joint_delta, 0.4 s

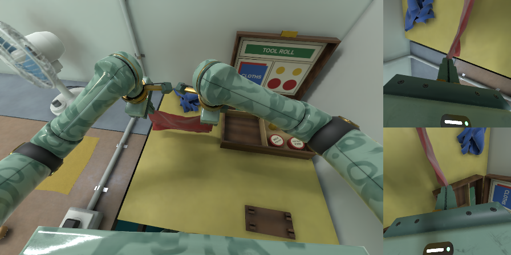R joints 69 15 -67 109 97 -140 45, 484 -39 941, 37 -4 -93, 92 -9 37, 2. L joints 51 29 -41 118 94 -141 12, 499 163 939, 36 -3 -93, -93 9 -36, 2. Torso joints 304. Base. Head 3 54. Camera 152 4 1329, 58 3 -81, 5 -100 0

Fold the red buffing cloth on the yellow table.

R501500499501502499502498 L500500500500499500500498 B500500500 E501500
